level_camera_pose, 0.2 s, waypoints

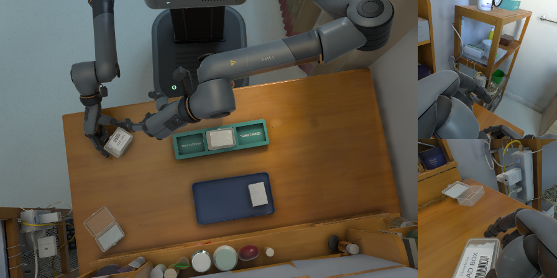R -293 1421 223, 63 65 -42, -62 9 -78, 60, tips 17 -6 124, 28 98 125, 6 44 75, -13 40 67. L -161 1094 244, -56 70 44, 58 -5 81, 47, tips 17 -3 124, 27 -89 125, 6 -44 75, -13 -40 67. Base. Camera 1449, 0 99 16, 100 0 0
R427855306563565458438509422060t500500500i500500500m500500500r500500500 L460774311444570544558495581047t500500500i500500500m500500500r500500500 B500500500

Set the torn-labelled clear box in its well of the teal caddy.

R427855306563565458438509422053t500504500i500495500r500500499 Li500499500
